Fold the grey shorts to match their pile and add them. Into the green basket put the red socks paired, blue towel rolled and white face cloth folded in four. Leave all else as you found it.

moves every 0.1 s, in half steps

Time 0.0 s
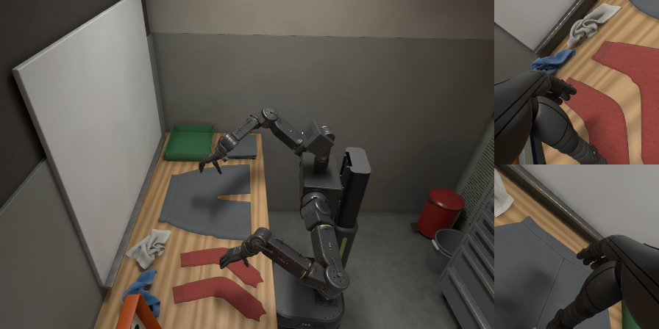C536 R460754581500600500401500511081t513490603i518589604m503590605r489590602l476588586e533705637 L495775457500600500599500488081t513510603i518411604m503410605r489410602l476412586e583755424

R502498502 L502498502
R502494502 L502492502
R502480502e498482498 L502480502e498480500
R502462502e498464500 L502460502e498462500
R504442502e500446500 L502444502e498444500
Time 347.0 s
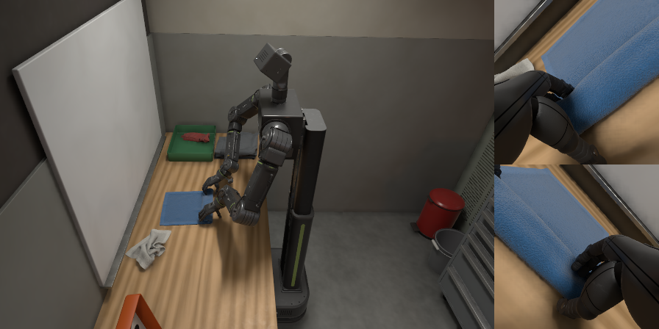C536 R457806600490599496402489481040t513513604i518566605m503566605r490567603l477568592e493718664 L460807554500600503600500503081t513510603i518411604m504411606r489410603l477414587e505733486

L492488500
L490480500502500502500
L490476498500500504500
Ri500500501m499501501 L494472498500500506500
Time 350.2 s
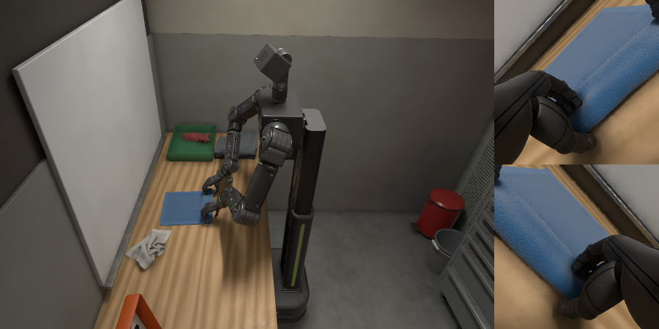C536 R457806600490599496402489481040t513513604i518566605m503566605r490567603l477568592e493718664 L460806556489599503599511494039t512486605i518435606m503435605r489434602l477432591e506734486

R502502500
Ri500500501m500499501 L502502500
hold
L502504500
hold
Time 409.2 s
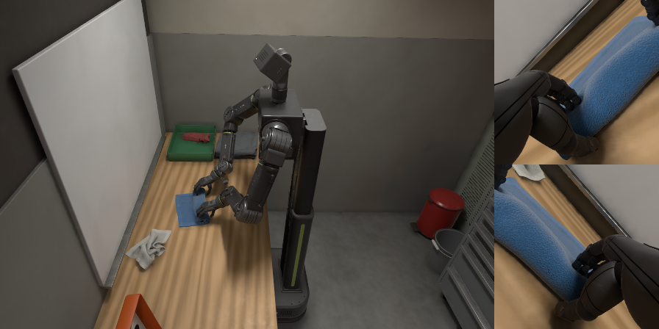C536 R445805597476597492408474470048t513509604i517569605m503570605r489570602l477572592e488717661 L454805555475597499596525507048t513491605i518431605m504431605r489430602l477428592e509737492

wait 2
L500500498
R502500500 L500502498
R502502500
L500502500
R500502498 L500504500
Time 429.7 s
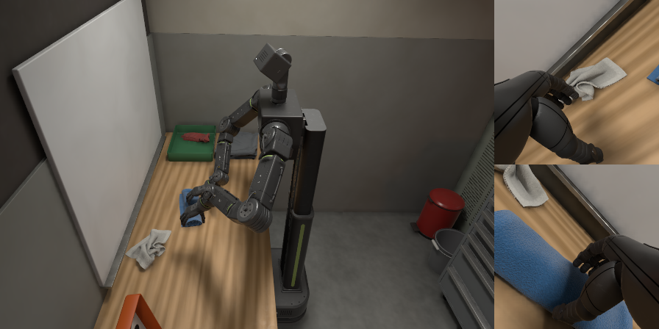C536 R439802572475597495405474481056t513505605i518573605m503574605r490574602l477575592e483723641 L448767507500600500600500501070t512502604i518419606m503419605r489419602l477420589e512697448

R504520500
R502512502
hold
hold
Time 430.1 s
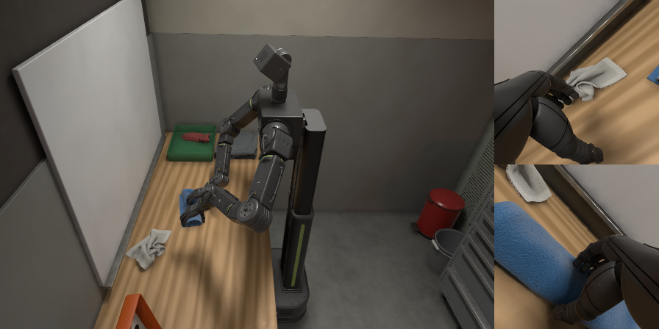C536 R439805572475597495405474481056t513505605i518573605m503574605r490574602l477575592e483724640 L448767507500600500600500501070t512502604i518419606m503419605r489419602l477420589e512697448

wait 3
R502500500
R500502502
hold
R500502502
R502502500
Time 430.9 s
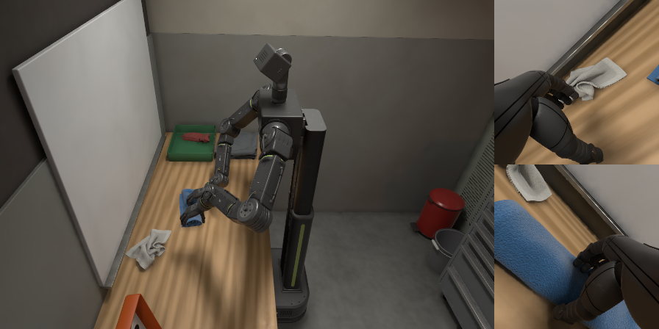C536 R439805572475597495405474481056t513505605i518573605m503574605r490574602l477575592e483724640 L448767507500600500600500501070t512502604i518419606m503419605r489419602l477420589e512697448

R502502500
hold
hold
Rt500501500i500496500m500497500r500497500l500498500
R498500502t500504500i500494500m500495500r500495500l500496500
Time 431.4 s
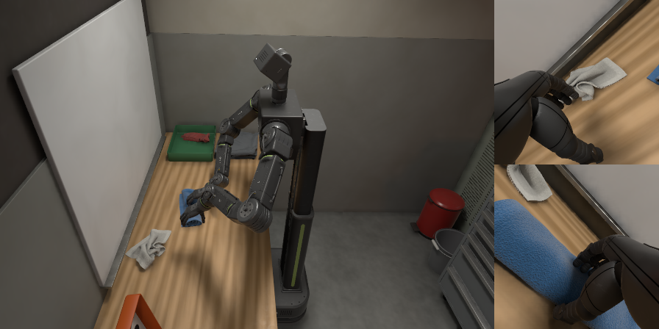C536 R439805572475597495405474481055t513505605i518573605m503573605r490574602l477574592e483724639 L448767507500600500600500501070t512502604i518419606m503419605r489419602l477420589e512697448

R496500502i500494500m500495500r500495500l500497500
R494500500i500495500m500495500r500495500l500499499
R496500500t500503500i500495500m500495500r500495500l499502499
R496500500t500504500i500495500m500495500r500495500l499502498
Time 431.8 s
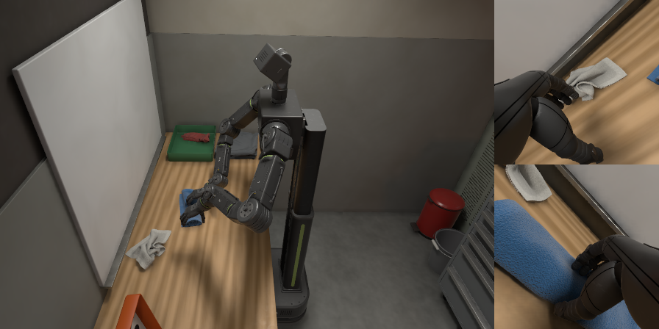C536 R438806572475597495405474481045t513509605i518566605m503567605r490568602l478568593e483724639 L448767507500600500600500501070t512502604i518419606m503419605r489419602l477420589e512697448

R496500502i500495500m500495500r500495500l499508498
R494500502t500504500i500495500m500495500r500495500
R494500502t500504500i500495500m500495500r500495500
R494500500t500505500i500495500m500495500r500495500
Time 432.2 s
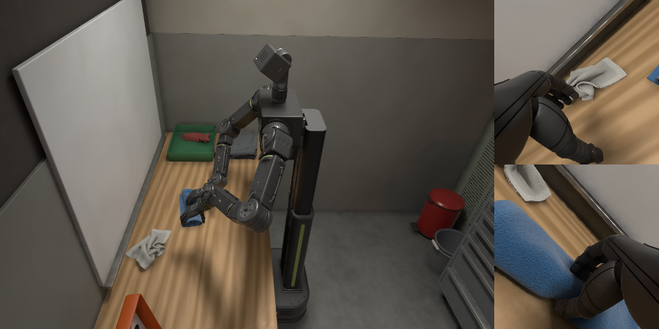C536 R437805572475597495405474481036t513513605i518562605m503562605r490562602l477576591e483724638 L448767507500600500600500501070t512502604i518419606m503419605r489419602l477420589e512697448

R494500500t500505500i500495500m500495500r500495500
R494500500t500505500i500495500m500495500r500495500
R494500500t500505500i500495500m500495500r500495500
R494500500t500505500i500494500m500495500r500495500
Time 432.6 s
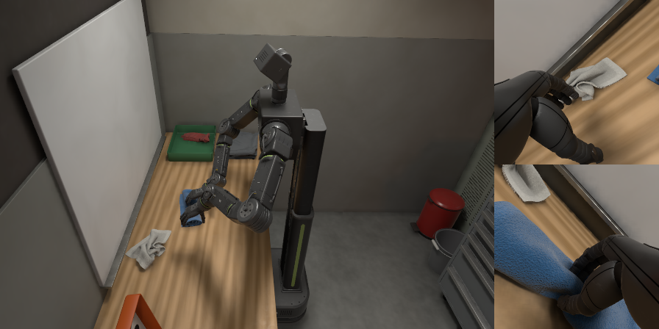C536 R435805571475597495405474481026t513518605i518557606m503557605r490557602l477576591e482724638 L448767507500600500600500501070t512502604i518419606m503419605r489419602l477420589e512697448

R494500500t500505500i500494500m500494500r500494500
R494500502t500506500i500494500m500494500r500494500
R494500502t500506499i500493499m500494499r500494500
R494500500t500507499i500492499m500493499r500494499
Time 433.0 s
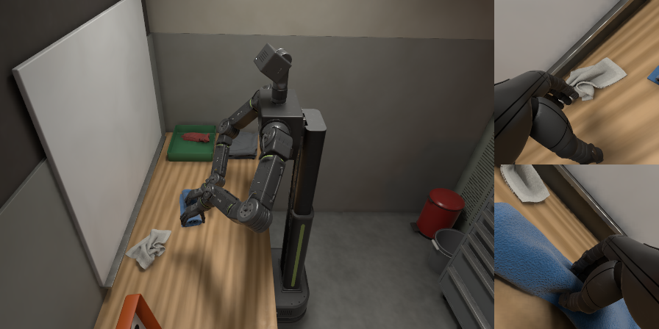C536 R434805571475597495405474481019t512520605i518552606m503552606r490551603l477576591e482724637 L448767507500600500600500501070t512502604i518419606m503419605r489419602l477420589e512697448

R494500500500502500500t500503499i500492499r500493499
Ri500492499m500494499r500494499
Ri500492499m500494499r500494500
Rt501504499i500492498m500494499r500494500
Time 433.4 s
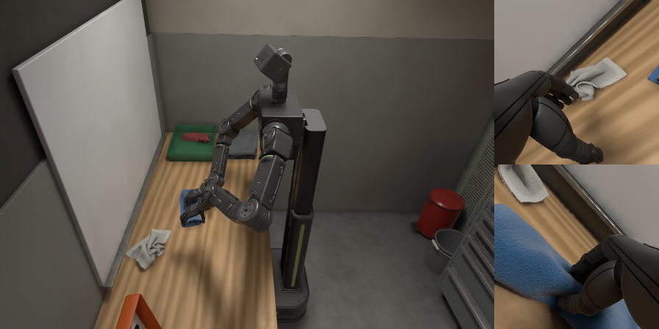C536 R433805571475597495405474481017t512518605i518546606m503547606r489546603l476576591e482724637 L448767507500600500600500501070t512502604i518419606m503419605r489419602l477420589e512697448

R502500502i499492497m500494499r500494499
Ri499497499m500493499r500494499
R502502502500500500500t501505499
Rm501497499
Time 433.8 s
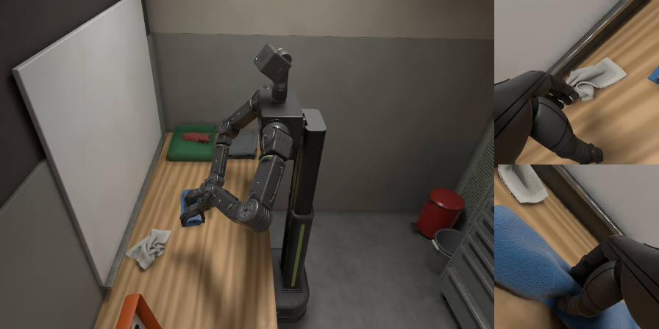C536 R433805571474597495405474481016t512515605i518544606m502543606r489540603l476576591e482724637 L448767507500600500600500501070t512502604i518419606m503419605r489419602l477420589e512697448

Rt502521495i499490496m501494497l501499500
Rt504536488i498483492m501491495l501498501
Rt506544480i498477488m501488493l500498501
Rt507542480i497477488m502487493r502493496l500498501
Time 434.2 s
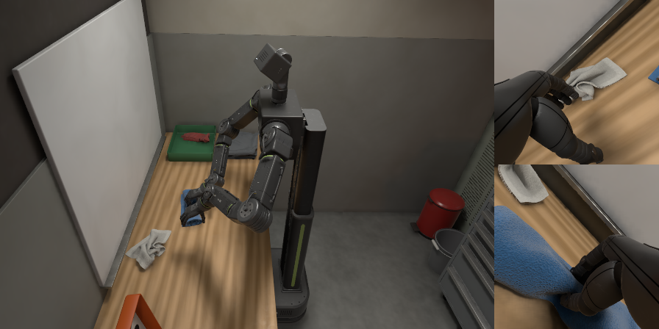C536 R433805571474597495405474481009t511521604i518542606m504543606r489541603l476574592e482724637 L448767507500600500600500501070t512502604i518419606m503419605r489419602l477420589e512697448

R502502502t507541479
Rt507541479i497476487m500486493l501500500
Rt507542478i497476486m501485492
Rr502494497
R502498502500500498500t507543478i496476486m501485492
R502498502500500494500
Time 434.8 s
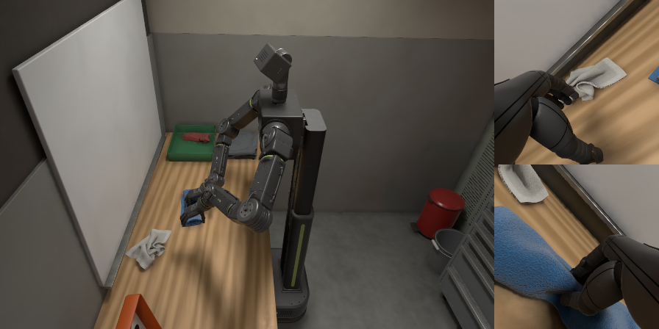C536 R433805571475597495405475481008t511521605i518542605m503542606r489540603l477574592e481724637 L448767507500600500600500501070t512502604i518419606m503419605r489419602l477420589e512697448

R502496502502500488500
R500492500503500482500
R500486500503500478500
R500484500503500474500
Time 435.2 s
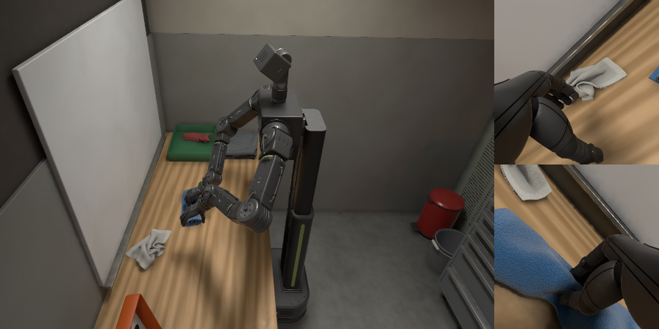C536 R433803571485599497403485481007t511521605i518541605m503541606r489539602l477574592e479721638 L448767507500600500600500501070t512502604i518419606m503419605r489419602l477420589e512697448

R500482502505500474500
R500480502505498474500
R498478502505494474500t507544477
R496476500505492474500
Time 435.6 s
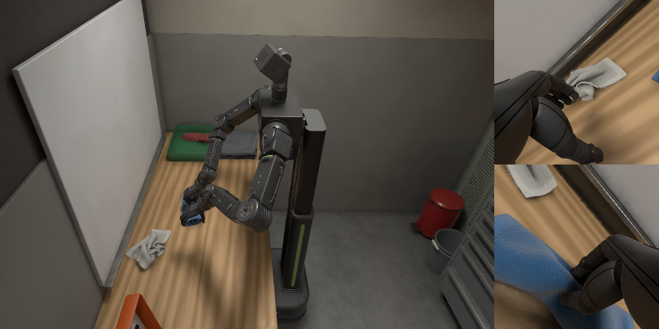C536 R433800571500600500402500479007t512521605i518541605m503541606r490539602l477574592e475717638 L448767507500600500600500501070t512502604i518419606m503419605r489419602l477420589e512697448

R496474500505492476500e468460495
R496472500505492476500m502486492
R494472500507492476500
R494470500507490478500
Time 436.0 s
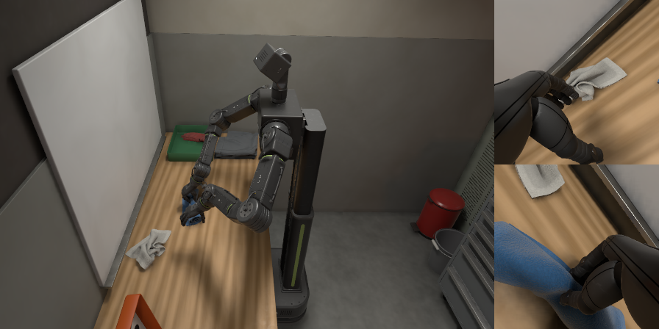C536 R433796571514599504404514474007t512521605i518541605m503540606r490538602l477574592e470711637 L448767507500600500600500501070t512502604i518419606m503419605r489419602l477420589e512697448

R494468500505486482500
R494466504502482488500
R494464508500478494500
R492462512500474498500
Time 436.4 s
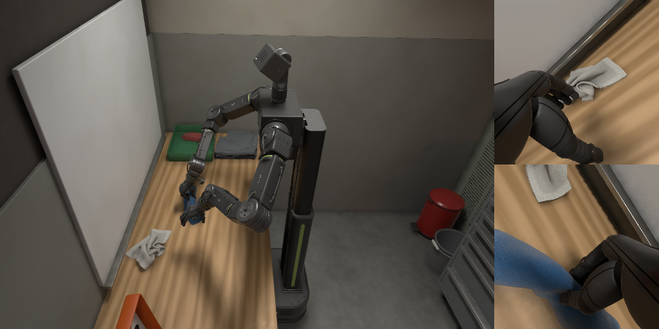C536 R432791571519598507409521465007t513521605i518541605m503540606r490538602l477574592e467705638 L448767507500600500600500501070t512502604i518419606m503419605r489419602l477420589e512697448

R489460514500474500500
R487456518500474500500
R487456518500474500500
R487456520500476500500e485456519
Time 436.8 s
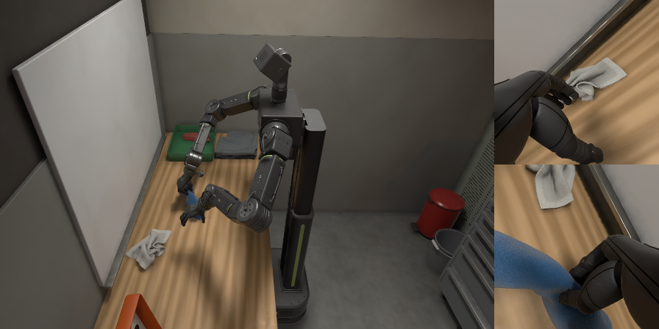C536 R429784574518598510415520451007t514521605i518541605m503540606r490537602l477574592e465699642 L448767507500600500600500501070t512502604i518419606m503419605r489419602l477420589e512697448

R489462518500480500500
R489468516500484500500
R494476512500488498500
hold
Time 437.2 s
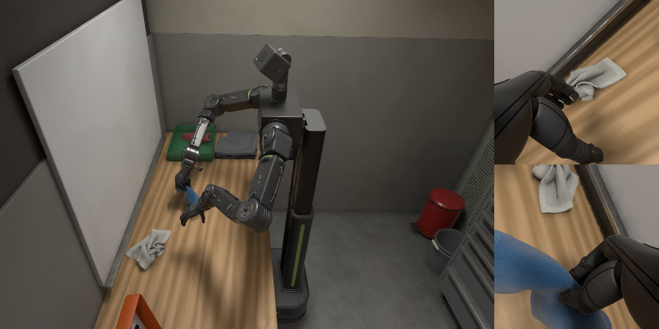C536 R427779576517598512420520443007t514521605i518541605m503540606r490537601l477574592e464693645 L448767507500600500600500501070t512502604i518419606m503419605r489419602l477420589e512697448

hold
hold
hold
hold
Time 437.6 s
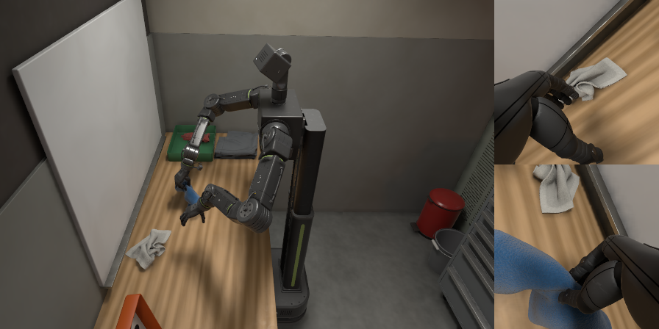C536 R427778576517598512421521443007t514521605i518541605m503540606r490537601l477574592e464693645 L448767507500600500600500501070t512502604i518419606m503419605r489419602l477420589e512697448

hold
hold
hold
hold
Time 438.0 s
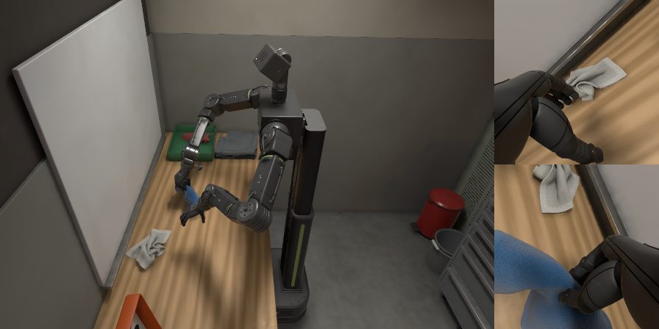C536 R427778576517598512421521443007t514521605i518541605m503540606r490537601l477574592e464693645 L448767507500600500600500501070t512502604i518419606m503419605r489419602l477420589e512697448

hold
hold
hold
hold
hold
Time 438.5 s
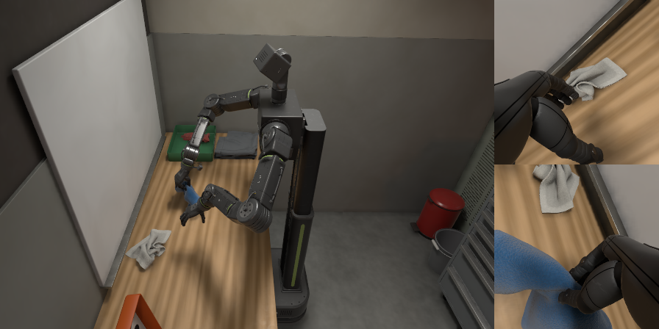C536 R427778576517598512421521443007t514521605i518541605m503540606r490537601l477574592e464693645 L448767507500600500600500501070t512502604i518419606m503419605r489419602l477420589e512697448

hold
hold
R502486510500506500500
R499472518500512500500
R497456532500520500500
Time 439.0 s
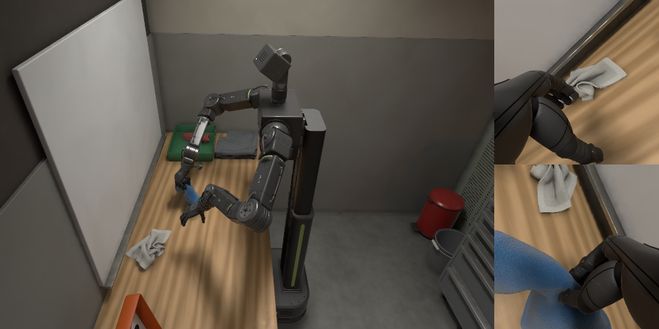C536 R427777578517598511419521445007t514521605i518541605m503540606r490537601l477574592e464692646 L448767507500600500600500501070t512502604i518419606m503419605r489419602l477420589e512697448

R497446538500526500500
R496444544502530500500
R496448544502532500500
R498458544502532500500
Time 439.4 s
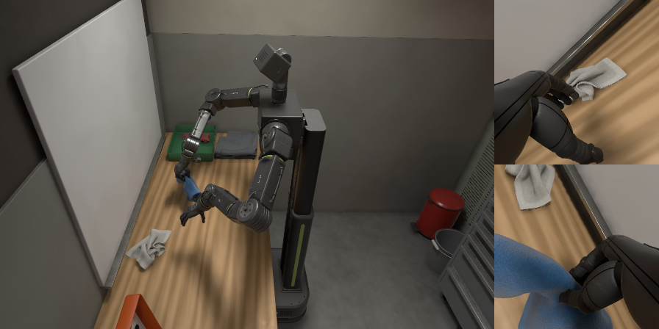C536 R426768584519598509411521459007t513521605i518541605m503540606r490537602l477574592e465688653 L448767507500600500600500501070t512502604i518419606m503419605r489419602l477420589e512697448

R500468542500532500500
R502476542500532500500e511486526
R502480542500532500500e511488524
R500482542500532500500e511490522
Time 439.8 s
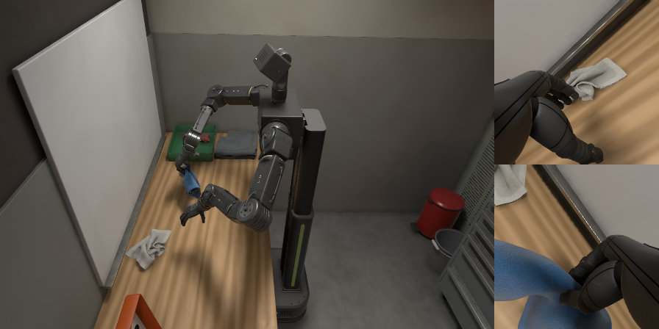C536 R426763591520598505405520476007t512521605i518541605m503540606r490538602l477574592e468685658 L448767507500600500600500501070t512502604i518419606m503419605r489419602l477420589e512697448

R500484542500532500500e511490522 L502500502
R500484540500532500500e511494520
R502484540500532500500
R502484540500532500500
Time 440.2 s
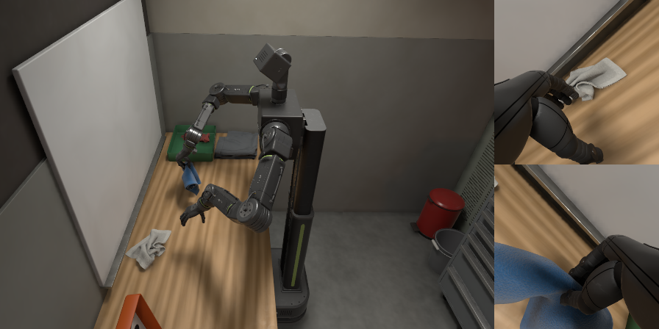C536 R425761597520598501402520494007t511521605i518541605m503540606r490538602l477574592e470684663 L448767507500600500600500501070t512502604i518419606m503419605r489419602l477420589e512698448

R502486542500534500500
R502486540500532500500
R502488540500532500500
R502488538500532500500
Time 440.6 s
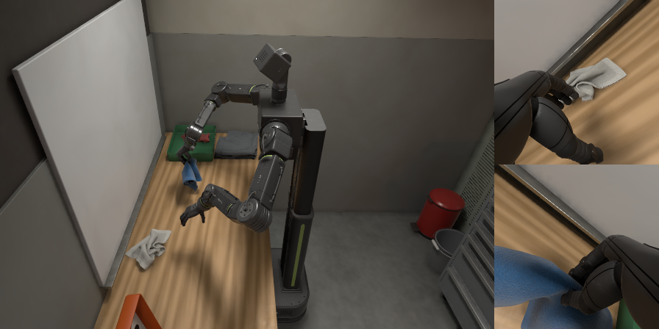C536 R425758604520598497403520513007t511521605i518541605m503540606r490538602l477574592e472684666 L448767507500600500600500501070t512502604i518419606m503419605r489419602l477420589e512698448

R504488538502532498500
R504490538502532498500
R504490538500532500500
R502492538500532500500e508490512
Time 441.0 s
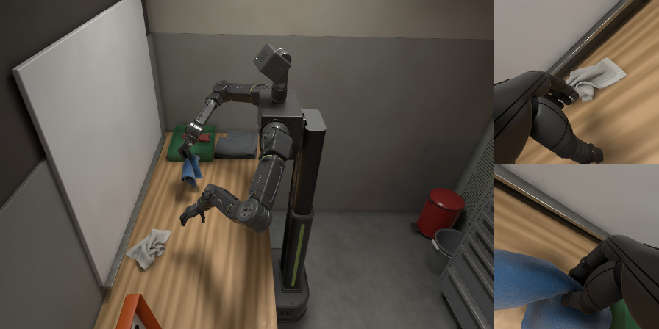C536 R426757610520598494407521531007t510521605i518540605m503540606r490538602l477574592e474684669 L448767507500600500600500501070t512502604i518419606m503419605r489419602l477420589e512698448

R504492538500532500500e504480510
R505492536500532500500t508545477e500476506
R505494536500534500500e498474504
R505494536500534500500e496470502
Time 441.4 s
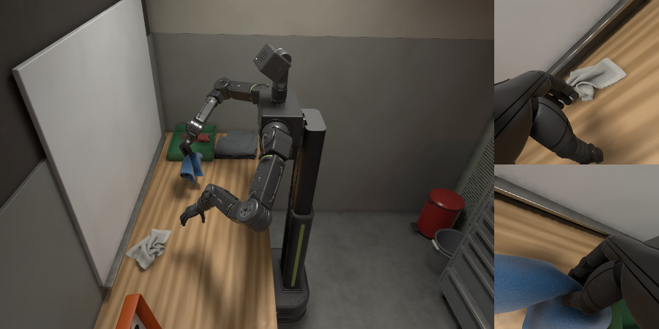C536 R426756616518598490415521548007t509521605i518540605m503540606r489539602l477574592e475680671 L448767507500600500600500501070t512502604i518419606m503419605r489419602l477420589e512698448

R505496536502532500500e494468500
R505496532502530500500e494472498
R505496528500528500500e494472498
R503496524500522500500e494478496
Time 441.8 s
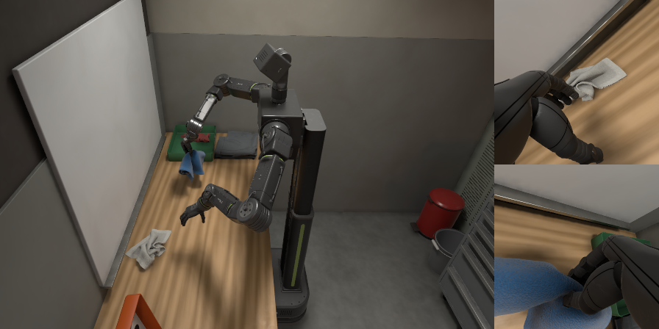C536 R426755622515598487425520563006t508521605i518540605m503540606r489539602l477574592e475675671 L448767507500600500600500501070t512502604i518419606m503419605r489419602l477420589e512697448

R503498518500516500500e496482498
R504498512500510500500e494490494
Re496494496
hold
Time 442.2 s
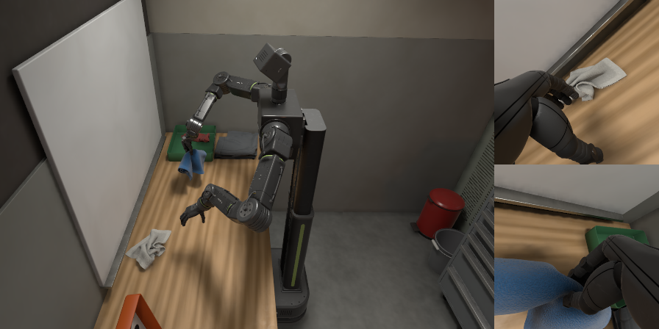C536 R426755624514598485430520568006t508521605i518540605m503540606r489539602l477574592e474672671 L448767507500600500600500501070t512502604i518419606m503419605r489419602l477420589e512697448

hold
hold
B501497501
B503487507
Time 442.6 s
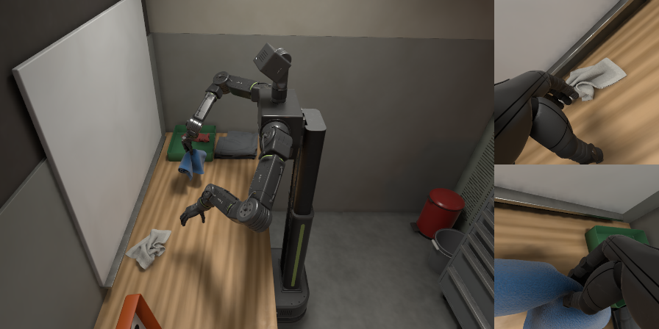C536 R426755624514598486430520568006t508521605i518540605m503540606r489539602l477574592e474672671 L448767507500600500600500502070t512502604i518419606m503419605r489419602l477420589e512697448

B506472514
B509458521
B510452524
B510453524
